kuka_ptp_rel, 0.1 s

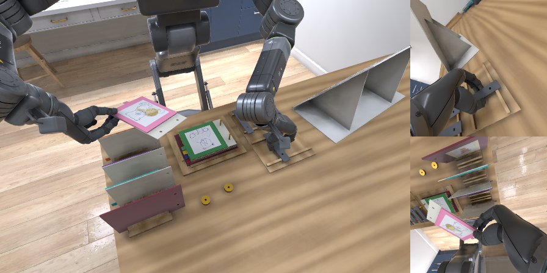R joints 81 46 -79 62 -67 104 -112, 468 -269 190, -61 71 -34, 22 -26 -94, 0, tips 15 40 124, 23 54 125, 6 54 124, -10 42 56, -22 42 51. L joints 69 5 -84 45 45 -106 136, 563 161 12, 0 2 -100, 10 -99 -2, 20, tips 15 -30 124, 23 -64 125, 6 -64 125, -10 -41 59, -20 -38 55. Torso joints 325. Base. Camera 870 -165 556, -59 18 -79, 30 96 0

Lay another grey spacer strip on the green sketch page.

L: PTP_REL {A1 0.81, A2 0.82, A3 0.53, A4 2.03, A5 0.17, A6 -1.60, A7 -0.05}
L: GRIP(4.7)
